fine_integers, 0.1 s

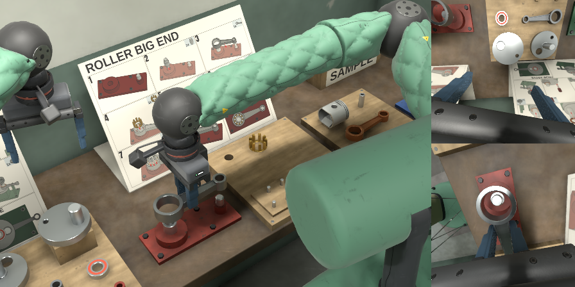R 549 201 946, 0 0 -100, 96 28 0, 25. L 628 431 1084, 2 5 -100, -2 100 5, 110. Camera -211 351 1743, 73 -21 -65, -31 -95 -5
54916,20114,94600,-18892,-25098,-44,2473,62825,43058,108350,-300,31200,741,11000

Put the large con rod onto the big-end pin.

54721,20142,94281,-18891,-25115,-33,0,62748,43160,108302,-283,31241,729,11000
